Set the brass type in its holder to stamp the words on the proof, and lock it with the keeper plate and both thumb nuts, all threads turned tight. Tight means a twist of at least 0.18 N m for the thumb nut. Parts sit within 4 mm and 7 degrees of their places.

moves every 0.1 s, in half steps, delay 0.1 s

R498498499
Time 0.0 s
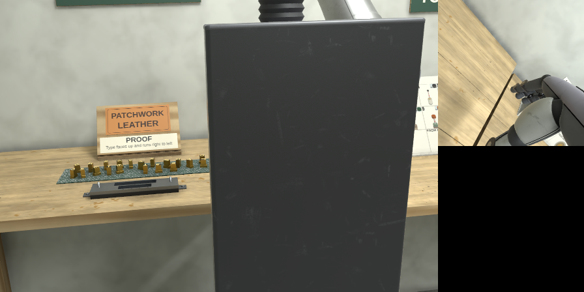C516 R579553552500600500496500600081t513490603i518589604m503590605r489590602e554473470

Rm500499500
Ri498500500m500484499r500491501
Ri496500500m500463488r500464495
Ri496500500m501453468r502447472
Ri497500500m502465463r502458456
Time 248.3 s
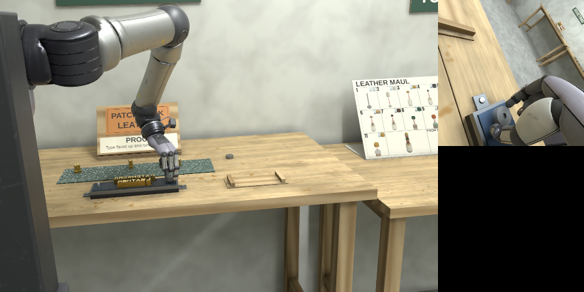C516 R468599528504600495565493424017t512518604i512561605m505536562r491534555e475500507

R497498497501356498500
R497498497500356500500
R497498497500356500500
R497498497500356500500
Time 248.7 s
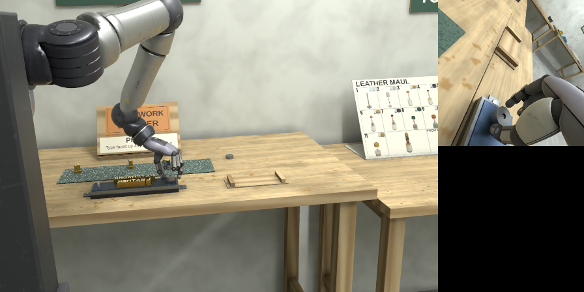C516 R468599528507600500600493494018t512518604i512561605m505536562r491534555e472493507

R497498497500354500500e527468470
R494498498500354500500
R494498498500358500500t500501500
R495498496500376500500
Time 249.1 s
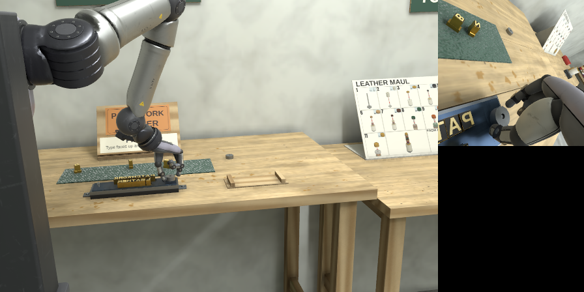C516 R468598528505600504573493568018t512518604i512561605m505536562r491534555e475487503

R495500496500402500500
R495500496500436500500
hold
hold
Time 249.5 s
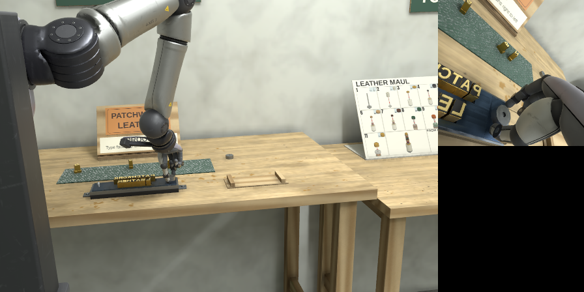C516 R468599528502600506522493597017t513519604i512561605m505536562r491534555e481485497

hold
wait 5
R499500502
hold
hold
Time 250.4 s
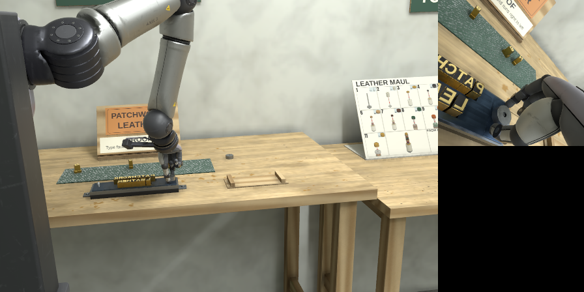C516 R468599528501600507517493598017t513519604i512561605m505536562r491534555e482485497

hold
R498498499t500504500i500495500
hold
R498498499500506500500t500504500i500494500
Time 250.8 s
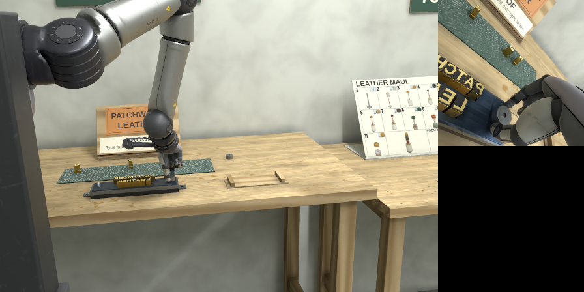C516 R468599528501600506517493598015t513520604i512559605m505536562r491534555e482485497

R498498499500514500500t500499500i501494500e500502500
R497498500500534500500t500500499i500498500
R497498500500556500500t501507498i501494498
R497498500500586500500t501514497i501489496m500500498r500500498
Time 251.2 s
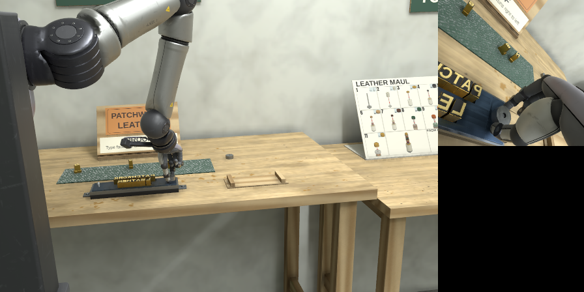C516 R468599528502600506527493596013t512520604i513556606m505536562r491534555e481485497

R497498500500610500500t502517496i502485495m500500497
R497498500500628500500i502487496r500500498e460522540
R498498499498636499500i502487496m500500497r500500498
R498498499498638499500r500500498
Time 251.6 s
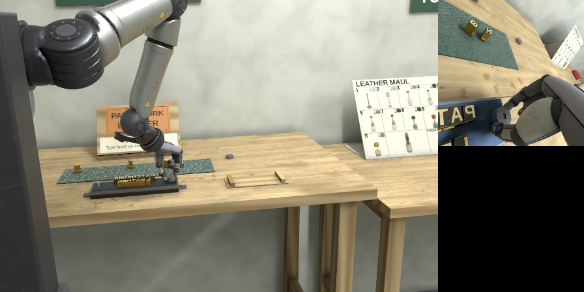C516 R468599528505600505576494564011t511521604i513554605m505536559r491534553e475487503

R498498499498640499500t504517496m500500497r500500498e484534523
R497498500500640500500
R497498500500640500500t504516496m500500497r500500498
R497498500500640500500
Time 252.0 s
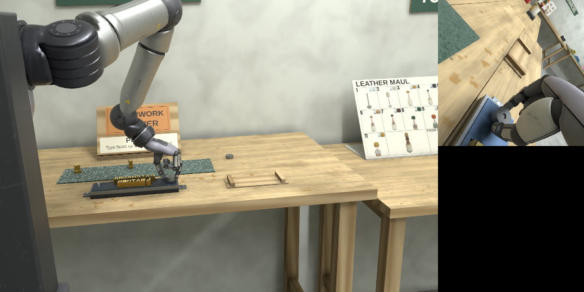C516 R468599528507600500600493493011t512522604i513554605m505536556r491534551e472492507

R497498500500640500500t504517495r500501498
R497498500500640500500m500501499r500501498
R499498502500640500500
R500498500500640500500
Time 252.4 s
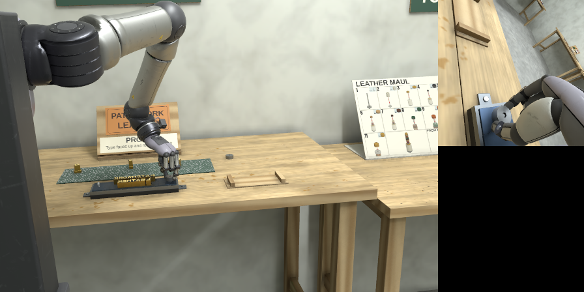C516 R468599528504600495566493425011t513522604i513555605m505537554r491535548e474499508

R500498500500638500500t502515496m500501499r500501499
R500498500500638500500
R501498498500638500500
R501498498500638500500
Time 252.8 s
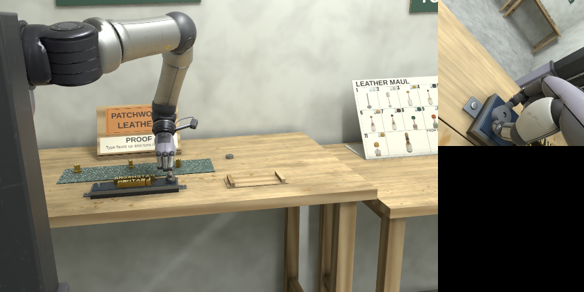C516 R468599528500600493495493400011t513523604i512555605m505538553r491536547e479505505

R501498498500638500500
R500498497500638500500
R500498497500638500500e582518399
R500498497500638500500
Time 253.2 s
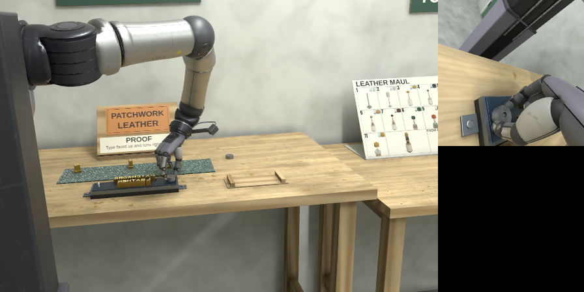C516 R468599528496600496427494432011t512523604i512556605m505538553r491536547e490507496

R500498497500636500500
R500498497502620501500
R497498497502596501500
R496498499502562501500
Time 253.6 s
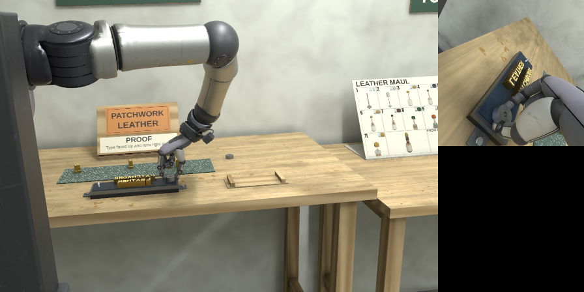C516 R468599528494600499400494497011t512524604i512557605m505538553r491536547e502510477

hold
Rt503513496i503483495
hold
hold
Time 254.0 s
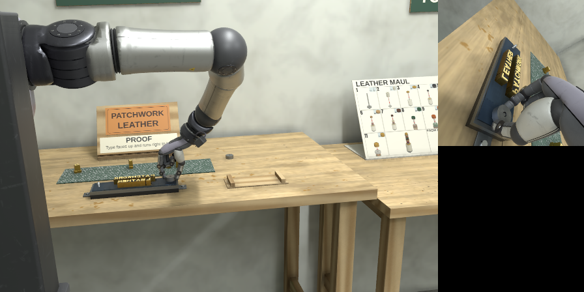C516 R468599528493600501402493517011t513524604i513556605m505538553r491536547e505514467

hold
hold
hold
R498498496
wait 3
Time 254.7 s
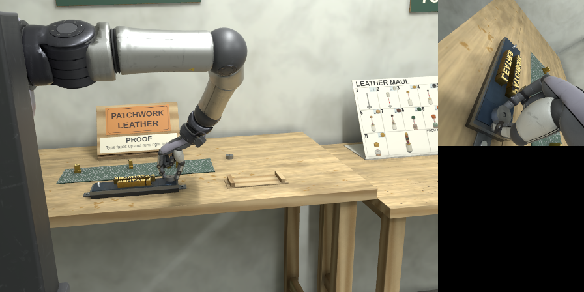C516 R468599528493600501402493517011t513523604i513555605m505538553r491536547e505514467

R497498497500488500500t502511497i501489497
R500498497500472500500t501504499i501496499
R500498497500434500500t500499500i500501500
R498496499500398500500t500498500i501502500
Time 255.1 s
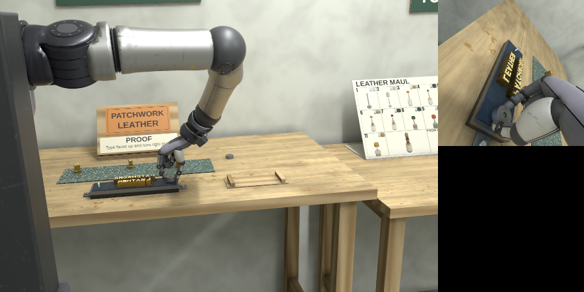C516 R468599527493600501401493508012t513523604i513557606m505538553r491536547e505513469

R497496500500370500500t500496500i500502500
R495496503500358500500i500502500
R495498503499354502500
R496498502499354502500m500499504r500499503
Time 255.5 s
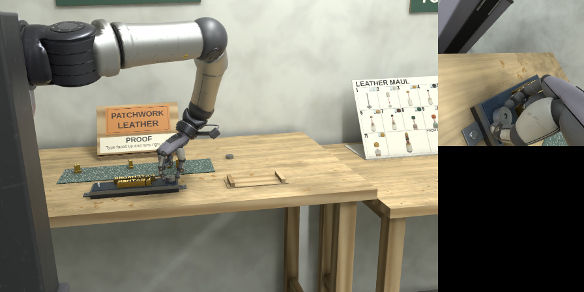C516 R468599527495600497418494443017t513519604i513560606m505538553r491536547e496508487

R496498502500354500500m500500505r500499504
R497498500500354500500m500500505r500499504
R497498500498354499500m500500505r500499505
R497498500498354499500m500499503
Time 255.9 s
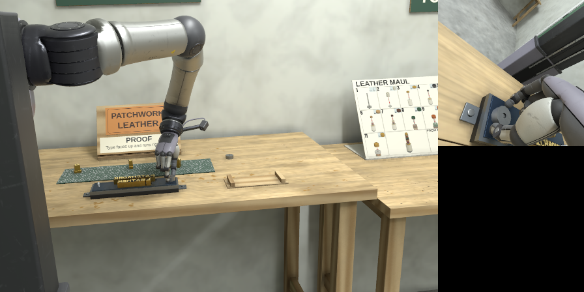C516 R468599527499600494485494401017t513519604i513560606m505537558r491535551e484507501

R497496500498354499500m500499503r500499503
R497496500500354500500m500500502
R497496497500356500500m500500502
R497498497500356500500
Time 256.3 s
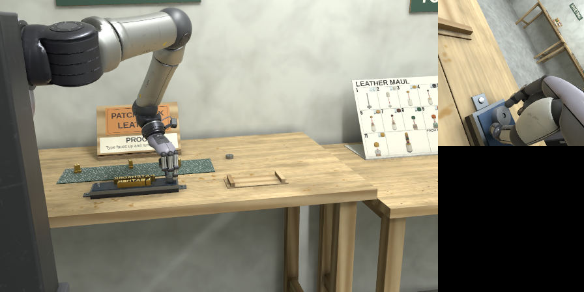C516 R468599528504600494562493422017t513519604i513560606m505537561r491533555e477502506

R497498497500356500500
R497498500500354500500
R497498497500354500500
R497498497502354501500e512462479
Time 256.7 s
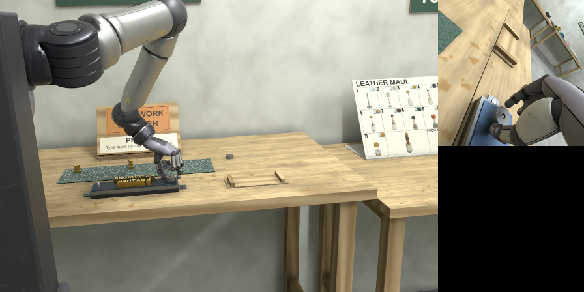C516 R468599528507600499599493491017t513519604i513560606m505536562r491533555e475496506

R495498496502354501500
R495498496500354500500e533468463
R496498499500354500500t499500500
R496498499500358500500
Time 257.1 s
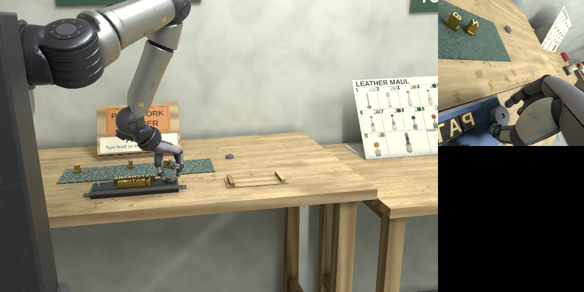C516 R468599528505600504575494566017t513518604i513560606m505536562r491533555e477489502

R494498498502376501500
R495500493500400500500
R497500495500436500500
hold
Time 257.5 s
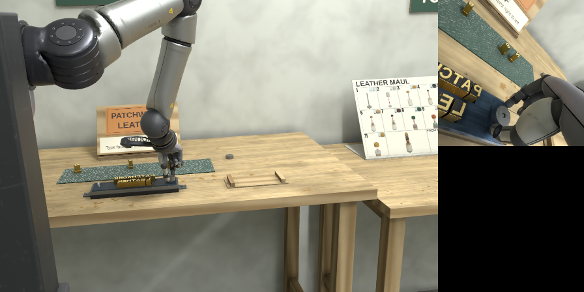C516 R468599528501600506519494598018t512518604i513560606m505536562r491533555e484486495

hold
hold
hold
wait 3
R499500502
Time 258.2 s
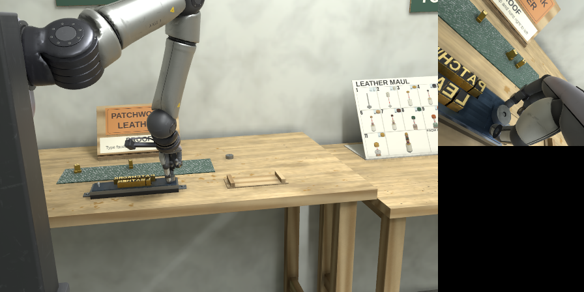C516 R468599527500600506510494599018t512518604i513560606m505536562r491533555e485485493

hold
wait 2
Rt500504500i500494499
hold
R497498500501504498500t500504500i500494500
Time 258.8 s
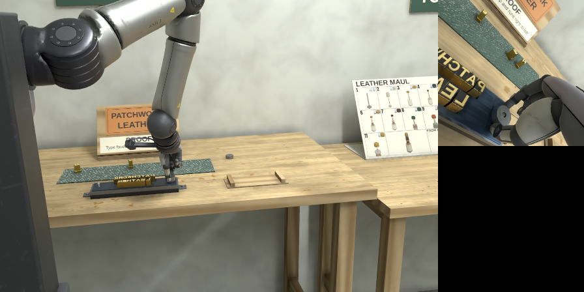C516 R468599528500600506510494599014t512520604i513558605m505536562r491533555e485485493

R497498500501514498500t500501500i500501500
R497498500500534500500t501505499i501495499
R497498500500556500500t501511498i501489497m500500498r500501498
R497498500500586500500t502515496i502485495m500500497r500500497e472516534
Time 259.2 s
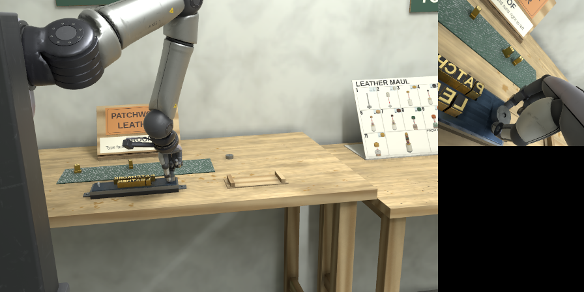C516 R468599528501600506520493598012t512521604i513556605m505536562r491533555e484486494

R497498500501610498500
R498500499500628500500t503517495i502486495m500500497r500500498
R498498499498636499500i502487496r500500498
R497498500498638499500m500500497r500500498
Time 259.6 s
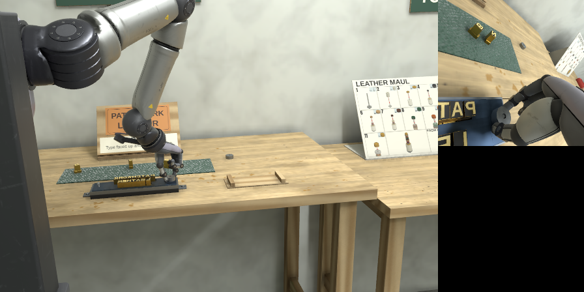C516 R468599528504600505571493570011t511521604i513554605m505537558r491534552e479488500

R497498500498640499500r500500498e480534528
R497498500500640500500
R497498500500640500500t505516496m500500498r500501498
R497498500500640500500
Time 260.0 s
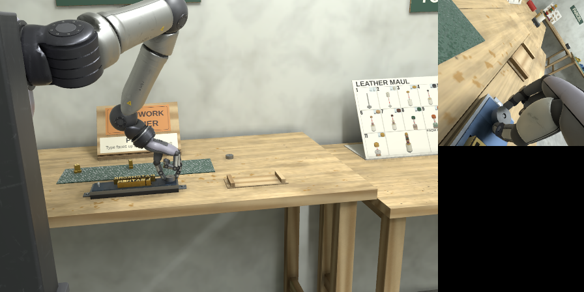C516 R468599528507600500600493501011t511522604i514554605m505537556r491534549e475494505

R497498500500640500500
R499498502500640500500t504517496m500501498r500501499
R499498502500640500500
R500498500500638500500
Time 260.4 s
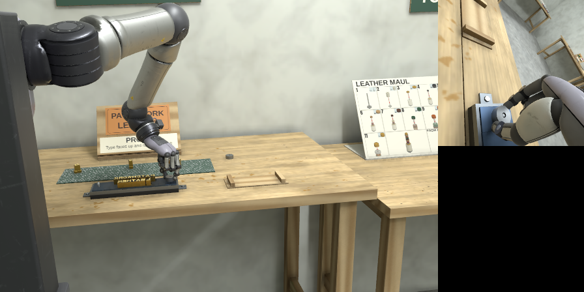C516 R468599528505600495572493431011t512522604i514555605m505537554r491535548e475500507

R500498500500638500500
R500500500500638500500
R501498498500638500500
R501498498500638500500
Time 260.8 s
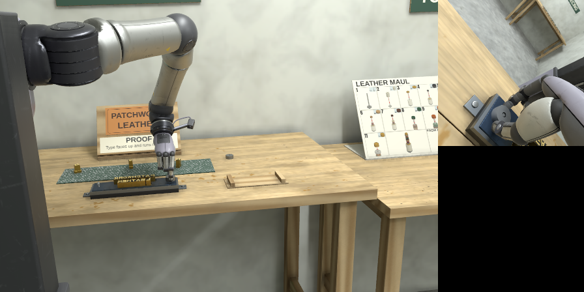C516 R468599528500600493503493400011t512523605i514555605m505538553r491535547e480506504

R501498498500638500500
R501498498500638500500
R500498497500640500500
R500498497500640500500
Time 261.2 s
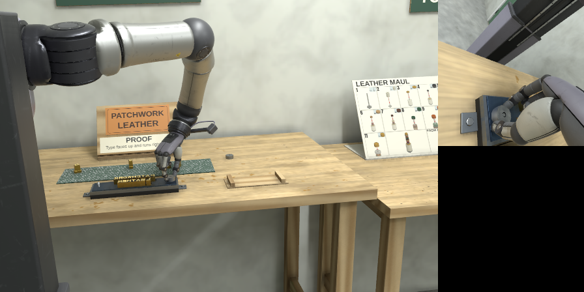C516 R468599528496600495433494426011t512523605i514555605m505538553r491535547e489508496

R500498497500636500500t504515495i501485495r500501499
R498500496500618500500
R497498497502596501500
R497498497502562501500
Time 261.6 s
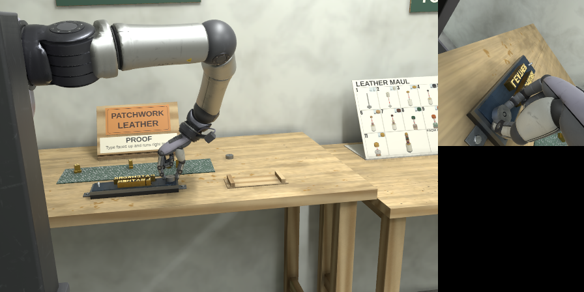C516 R468599528494600499401494489010t513524604i512556605m505538553r491536547e501510479

hold
hold
hold
hold
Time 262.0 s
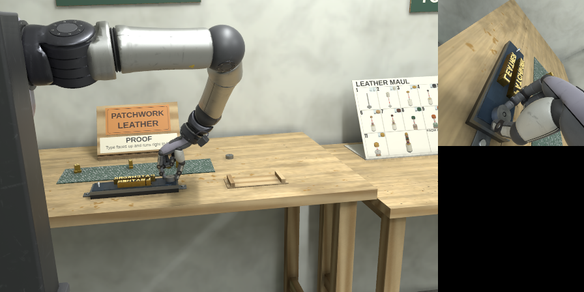C516 R468599528493600501401493509010t514524604i512556605m505538553r491536547e504512470

hold
Rt502514496i503484495
R497498497500498500500t501511497i502488497
R497498497500488500500t500504499i500496499
R498498499500472500500t500499500i500501500
R498498499500434500500t500498500i500502500
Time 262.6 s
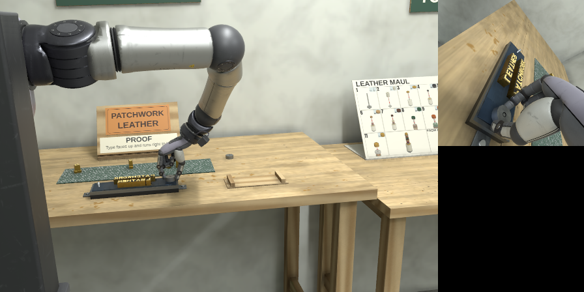C516 R468599528493600501400493506012t514523604i512557605m505538553r491536547e504512471

R499496502500398500500t500497500i500503500
R497496503500372500500
R495496503500362500500
R496498502500358500500m500499503r500499503
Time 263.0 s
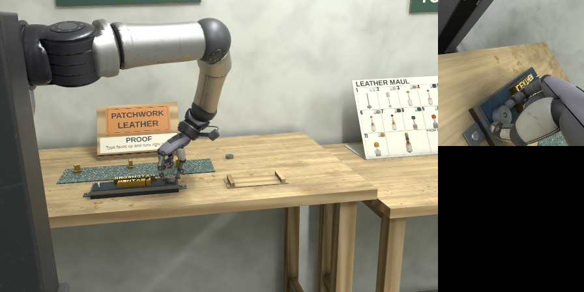C516 R468599528494600497411494454016t513520604i512560605m505538553r491536547e498509484

R494498501499356502500m500499506r500498505
R497498500498356499500t499499500m500499506r500498506
R497498500498356499500m500500505r500499505
R497498500498356499500m500500504r500499504
